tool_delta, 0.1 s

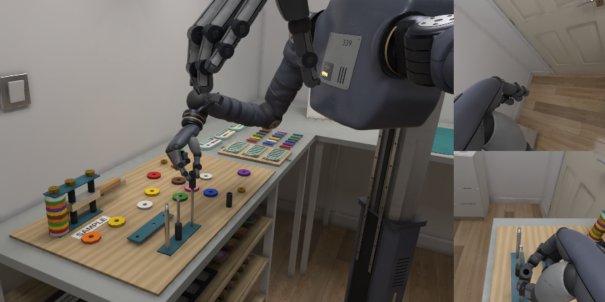R -74 408 914, 32 87 -38, -75 -1 -66, 4, tips 15 33 124, 16 59 125, 7 45 63, -10 43 56, -22 42 51. L 33 61 379, 0 100 0, 96 0 29, 96, tips 15 12 123, 21 -106 124, 4 -106 125, -13 -107 122, -28 -104 102. Camera 1423, 1 35 94, 100 -4 0

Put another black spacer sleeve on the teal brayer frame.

R491500515500500500496t501513496i502488495m500500500r500499500l500500500 L500500500
